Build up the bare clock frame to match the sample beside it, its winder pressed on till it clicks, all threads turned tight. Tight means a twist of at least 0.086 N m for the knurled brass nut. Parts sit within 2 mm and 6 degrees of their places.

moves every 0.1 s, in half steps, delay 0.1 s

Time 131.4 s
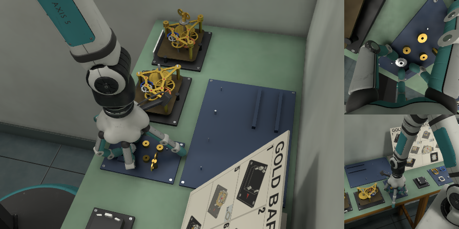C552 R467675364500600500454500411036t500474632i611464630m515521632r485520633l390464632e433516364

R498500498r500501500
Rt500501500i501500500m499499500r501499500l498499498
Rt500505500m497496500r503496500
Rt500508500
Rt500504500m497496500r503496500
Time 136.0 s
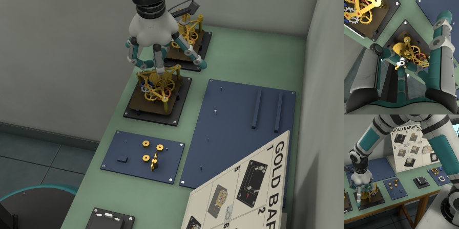C552 R484653410500600500456500410021t500482633i601468640m511515632r489514632l403468642e423512385

R498502500
R498506500
R500506498
R500506498
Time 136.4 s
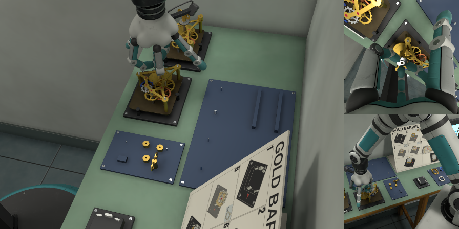C552 R484655410500600500456500410021t500482633i601468640m511515632r489514632l403468642e424513386

R498504498
R498502498
hold
hold
R498506498
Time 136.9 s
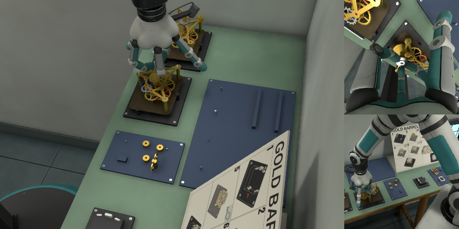C552 R484656410500600500456500410021t500482633i601468640m511515632r489514632l403468642e425513386

R498512498
R498512498t500503497m499498499r500498499
R498508496t500502498i501499499
Rt500501500i501500500m500499500r500499500l499500499
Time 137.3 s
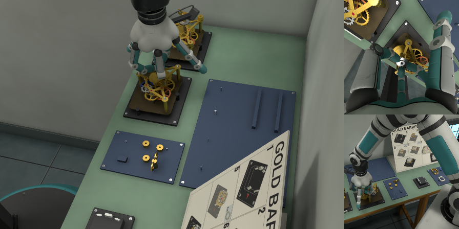C552 R484658410500600500456500410021t500482632i601468640m511515632r489514632l403468642e426514387

R498500498t500500501m500501500r500501500l499500500
Rt500499500m501501500
Rm501502500r499502500l498499499
Rt500497500i503499498m502503500r498503500l495498496
